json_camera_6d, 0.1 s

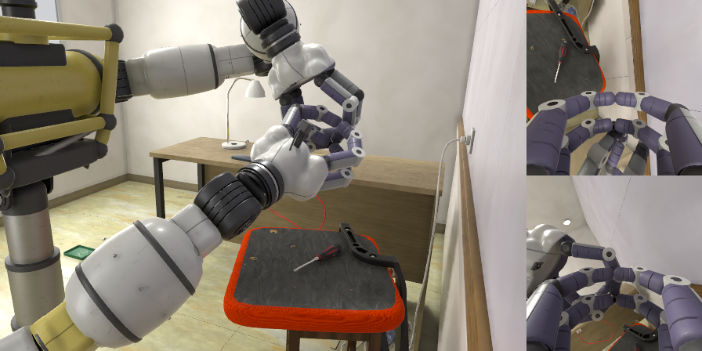R 161 -93 877, 65 -42 63, 72 62 -32, 0, tips 29 -12 210, 29 11 210, -29 15 211, -29 -16 211. L 174 -80 937, 53 83 19, 74 -34 -58, 0, tips 29 13 210, 29 -10 210, -29 -15 211, -29 13 211. Camera 1274, 1 -96 -28
{"right": {"position": [0.161, -0.093, 0.877], "rotation": [0.258, -0.659, -0.707, 0.715, 0.622, -0.319], "gripper": 0.000, "thumb": [0.029, -0.012, 0.210], "index": [0.029, 0.011, 0.210], "middle": [-0.029, 0.015, 0.211], "ring": [-0.029, -0.016, 0.211]}, "left": {"position": [0.174, -0.080, 0.937], "rotation": [0.417, -0.443, 0.794, 0.740, -0.341, -0.580], "gripper": 0.000, "thumb": [0.029, 0.013, 0.210], "index": [0.029, -0.010, 0.210], "middle": [-0.029, -0.015, 0.211], "ring": [-0.029, 0.013, 0.211]}}

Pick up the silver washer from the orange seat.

{"right": {"position": [0.161, -0.093, 0.877], "rotation": [0.260, -0.659, -0.706, 0.715, 0.623, -0.318], "gripper": 0.000, "thumb": [0.029, -0.012, 0.210], "index": [0.029, 0.009, 0.209], "middle": [-0.029, 0.011, 0.210], "ring": [-0.029, -0.011, 0.210]}, "left": {"position": [0.174, -0.080, 0.937], "rotation": [0.418, -0.444, 0.792, 0.738, -0.342, -0.581], "gripper": 0.000, "thumb": [0.029, 0.012, 0.210], "index": [0.029, -0.009, 0.209], "middle": [-0.029, -0.011, 0.209], "ring": [-0.029, 0.011, 0.209]}}
